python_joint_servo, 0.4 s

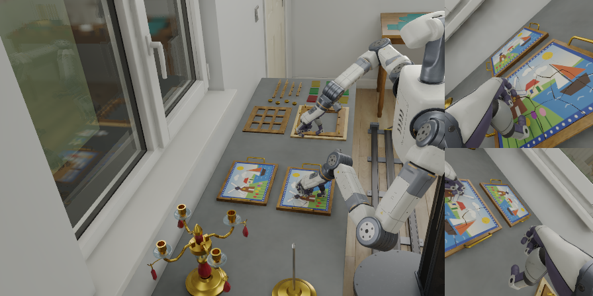R joints 54 87 -76 132 47 -45 45, 423 -305 123, 0 0 -100, 96 28 0, 33, tips 15 14 109, 15 80 110, 7 44 74, -10 40 66, -21 39 59. L joints 29 21 -68 116 4 -85 61, 424 -10 17, 0 -3 -100, -98 20 0, 29, tips 16 -17 107, 16 -77 107, 6 -43 71, -10 -41 62, -21 -39 55. Torso joints 665. Base. Camera 473 1370 1126, 17 -83 -53, -98 -15 -9
right.servo_j([0.935, 1.512, -1.328, 2.307, 0.817, -0.785, 0.787])
right.gripper.move(0.033)
right.move_thumb(0.015, 0.014, 0.109)
right.move_index(0.015, 0.080, 0.110)
right.move_middle(0.007, 0.044, 0.074)
right.move_ring(-0.010, 0.040, 0.066)
right.move_little(-0.021, 0.039, 0.059)
left.servo_j([0.504, 0.372, -1.182, 2.020, 0.067, -1.490, 1.070])
left.gripper.move(0.029)
left.move_thumb(0.016, -0.017, 0.107)
left.move_index(0.016, -0.077, 0.107)
left.move_middle(0.006, -0.043, 0.071)
left.move_ring(-0.010, -0.041, 0.062)
left.move_little(-0.021, -0.039, 0.055)
torso.move(0.665)
base.move(0.000, 0.000, 0.000)

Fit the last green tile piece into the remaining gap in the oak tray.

right.servo_j([0.936, 1.511, -1.327, 2.308, 0.817, -0.789, 0.788])
right.move_middle(0.007, 0.044, 0.073)
left.servo_j([0.566, 0.457, -1.109, 2.129, 0.206, -1.523, 0.978])
left.move_thumb(0.015, -0.016, 0.107)
left.move_middle(0.006, -0.043, 0.074)
left.move_ring(-0.010, -0.041, 0.065)
left.move_little(-0.022, -0.039, 0.058)
